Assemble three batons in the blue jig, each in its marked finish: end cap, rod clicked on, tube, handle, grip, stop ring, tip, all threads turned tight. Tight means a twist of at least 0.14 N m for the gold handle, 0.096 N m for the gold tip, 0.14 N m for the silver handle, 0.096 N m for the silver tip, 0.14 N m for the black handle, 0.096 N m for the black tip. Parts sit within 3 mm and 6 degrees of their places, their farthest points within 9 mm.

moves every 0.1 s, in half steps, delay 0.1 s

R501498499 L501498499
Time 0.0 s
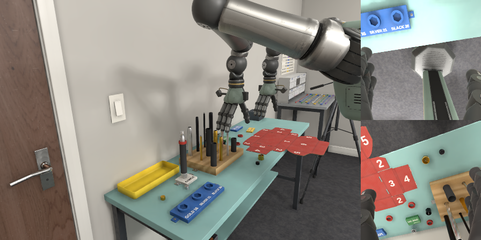C515 R609573545500600500421500439126t500425645i523574647m500574647r477574647e679475545 L551567475500600499579501561126t500576645i523426647m500426647r477426647e521470413

R501494499 L501494499
R501482499e497486500 L501482499e500486503
R503466497e496470501 L503468497e500470503
R503454497e497458500 L503456497e500458503
R503448497e496454499 L503446497e501454501
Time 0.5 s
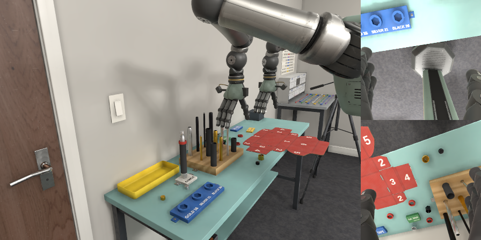C515 R609566545500600500421500439126t500425645i523574647m500574647r477574647e679468545 L551561475500600499579501561126t500576645i523426647m500426647r477426647e521464413

R501448499e496456499 L501448499e501456501
R501454499e494460500 L501456499e501460504
R501460499e494462500 L501458499e501462504
R501460499e494462500 L501460499e501462504
R503460497e496464501 L501460499e501462504
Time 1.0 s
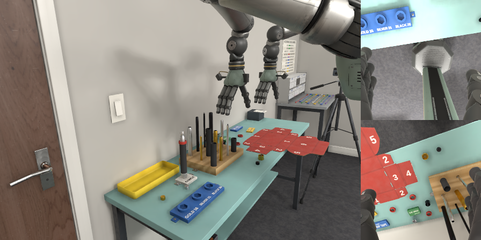C515 R609553546500600500421500439126t500425645i523574647m500574647r477574647e679457544 L551547475500600499579501561126t500576645i523426647m500426647r477426647e521452413

R503462497e496464501 L503462497e500464506
R503462497e494462500 L503462497e500462506
R501470499e493468501 L501470499e499466507
R501484499e493482501 L501482499e499480507
hold
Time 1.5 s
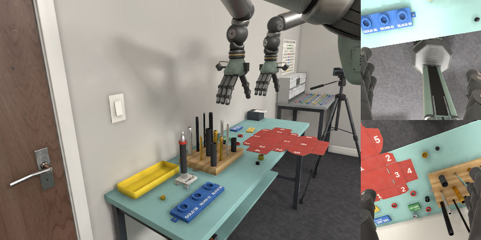C515 R609546545500600500421500439126t500425645i523574647m500574647r477574647e679448545 L551540475500600499579501561126t500576645i523426647m500426647r477426647e521443413

L501500499
hold
hold
R503484497 L497496492
R503468497 L489498483
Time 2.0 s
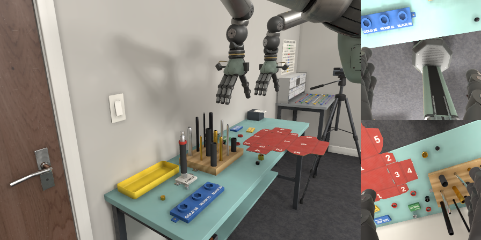C515 R609545546500600500421500439126t500425645i523574647m500574647r477574647e679447545 L551540475500600499579501561126t500576645i523426647m500426647r477426647e520443413

R501448496e501468487 L477498469
R501434496e501450479 L464498456
R500438494e500454480 L452498444
R501458496e499474487 L442498434
R501488499 L436498428
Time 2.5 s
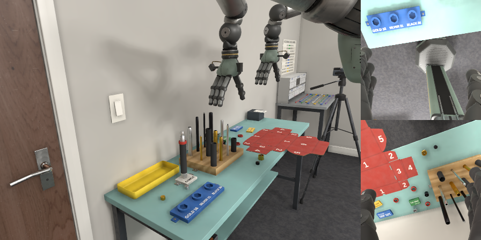C515 R609531545500600500421500439126t500425645i523574647m500574647r477574647e681437541 L540540463500600500579500561126t500576645i523426647m500426647r477426647e517446397

R500514500 L432498424
R501524499 L432498424
R503522500 L433498423e504526414
R504512499 L437498427
L444498434500500503500e509524436
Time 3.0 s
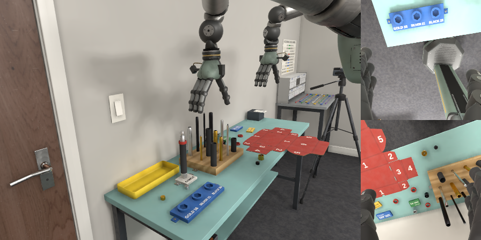C515 R608536545500600500421500439126t500425645i523574647m500574647r477574647e680440542 L521540442500600500580500561126t500576645i523426647m500426647r477426647e517455371

R504500499 L450498442e512508450
L460496455e513496465
L474496469e510492479
L487498482e506494491
L496498493
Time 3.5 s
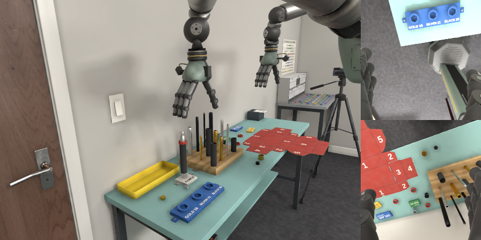C515 R608536545500600500421500439126t500425645i523574647m500574647r477574647e680440542 L511540431500600500580500561126t500576645i523426647m500426647r477426647e520456360

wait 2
R504498499
hold
L504498499
R506498500 L506496497
hold
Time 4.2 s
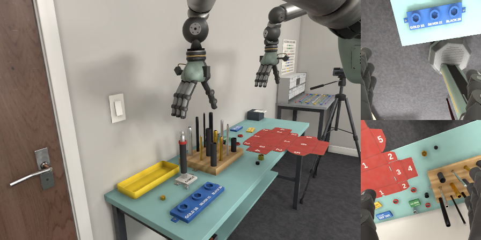C515 R608536545500600500421500439126t500425645i523574647m500574647r477574647e680440542 L511540431500600499580501561126t500576645i523426647m500426647r477426647e520456360

R507498499 L507496499
hold
hold
R503498500
B501500502
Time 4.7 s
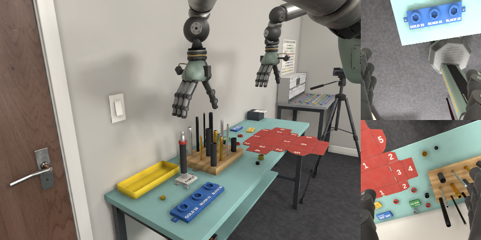C515 R609536545500600500421500439126t500425645i523574647m500574647r477574647e681440542 L511540431500600499579501561126t500576645i523426647m500426647r477426647e520457360

B507498509
B515495520
B524492533
B533490544
B540488552
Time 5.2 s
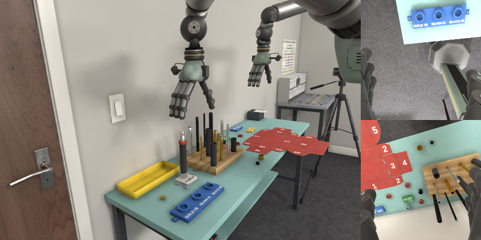C515 R593535550500600500427500432126t500425645i523574647m500574647r477574647e664440553 L507540426499600500573501568126t500576645i523426647m500426647r477426647e522456358

B545487559
B550487566
B551486569
B552486570
B551486568
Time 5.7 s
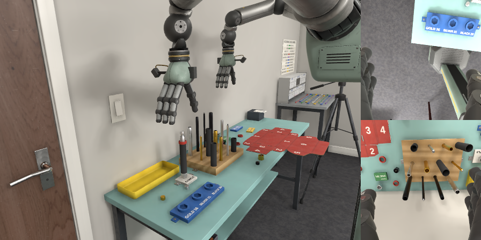C515 R545536556500600500448500414126t500425645i523574647m500574647r477574647e618440576 L495540413500600499552501585126t500576645i523426647m500426647r477426647e528457351

B549487565
L501498499 B543488559
B538489551
B531491542
B523493531
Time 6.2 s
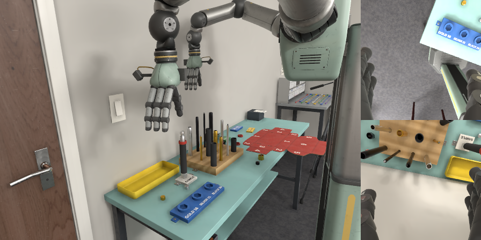C515 R512536552500600500465500406126t500425645i523574647m500574647r477574647e575440586 L489540403500600499536501593126t500576645i523426647m500426647r477426647e535457347

B514496520
B506498508
hold
hold
hold
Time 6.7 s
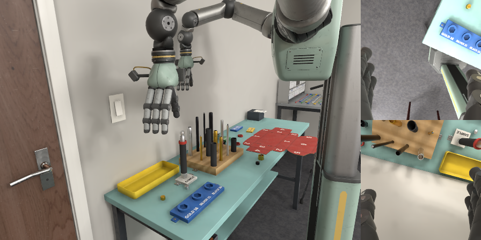C515 R506535550500600500468500405126t500425645i523574647m500574647r477574647e568440587 L489540400500600499532501595126t500576645i523426647m500426647r477426647e536457346

hold
hold
R507492507500498500500t500503500i500497500m500497500r500497500
R520484514500494500500t500507500i500493500m500493500r500493500
R541492532500486500500t500509500i500491500m500491500r500491500
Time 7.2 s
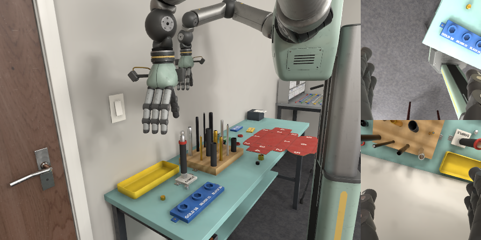C515 R507534551500600500470500405124t500428645i523570647m500570647r477570647e569439588 L488540400500600499532501595126t500576645i523426647m500426647r477426647e535457346

R561512552500476500500t500510500i500490500m500490500r500490500
R575538569499464501500t500509500i500490500m500490500r500490500
R583558579499452501500t500508500i500489500m500489500r500489500e572528558
R584570580500446500500t500506499i500489499m500489499r500489499
R583572576500446500500t500506499i500489499m500489499r500489499e572550552
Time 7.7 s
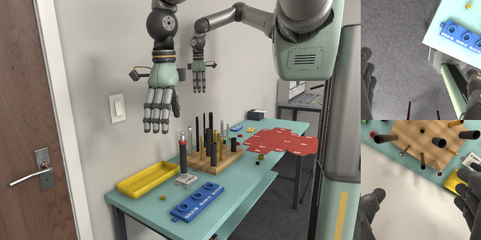C515 R528547571499600500512500401093t500441645i523552647m500552647r477552647e588445603 L489540400500600499532501595126t500576645i523426647m500426647r477426647e535457346

R581576572500446500500t500507499i500489500m500489500r500489500e574566550
R580582570501444499500t500508499i500489500m500489500r500489500e574576545
R577590567501444499500t500509500i500489500m500489500r500489500e571582536
R571596562500446500500t500509500i500489500m500489500r500489500e571588528
R563602556501446501500t500510500i500489500m500489500r500489500e562580519
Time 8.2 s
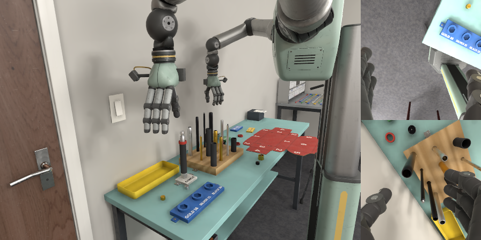C515 R547569588500600499555499417069t500451645i523537646m500537646r477537646e609466614 L489540400500600499532501595126t500576645i523426647m500426647r477426647e536457346

R555608552501446501500t500510500i500495500m500495500r500495500e548574511
R548618545500456500500t500510500i500495500m500495500r500495500e530562504 Le497496503
R540622537500470500500t500510500e510558499
R528620525501482501500t500501500i500499500m500499500r500499500
R521612515t500511498i500493499m500493499r500493499
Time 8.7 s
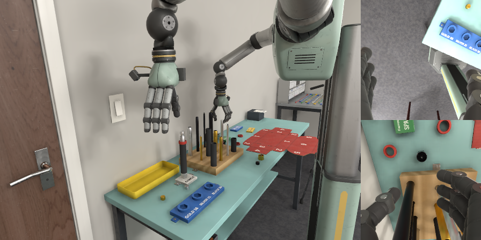C515 R559602600501600500580499440050t500463645i523530646m500530646r477530646e615483615 L489540400500600499532501595126t500576645i523426647m500426647r477426647e535456346

R513594510t500501500i500499500m500499500r500499500
R507574504t500504500
R503548500t500508499i500498500m500498500r500498500
R501528499t500503500i500502500m500502500r500502500
R501512499
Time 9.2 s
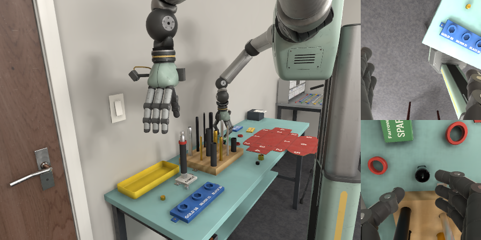C515 R560620601500600500580500441039t500470644i523527646m500527646r477527646e609491614 L489540400500600499532501595126t500576645i523426647m500426647r477426647e535456346

hold
Ri500501500m500501500r500501500
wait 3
R501498499
R500498497
hold
hold
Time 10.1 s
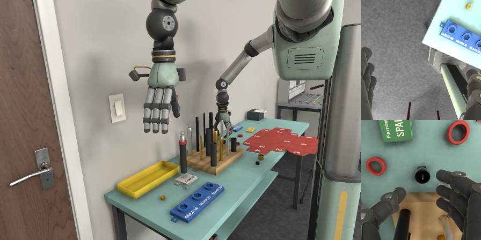C515 R560621601500600500580500441042t500469644i523530646m500530646r477530646e608491613 L489540400500600499532501595126t500576645i523426647m500426647r477426647e535456346

hold
R504508499
R507518499
R508528497
R507538496
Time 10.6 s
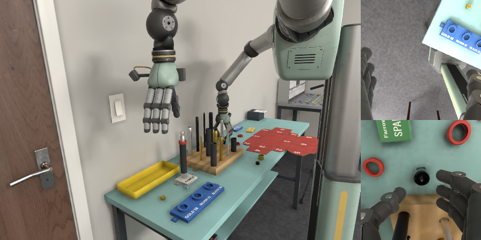C515 R561624601500600500580500441042t500469644i523530646m500530646r477530646e607493613 L489540400500600499532501595126t500576645i523426647m500426647r477426647e535456346

R506544497
R504544499
R503532500
R503520500
R500508500
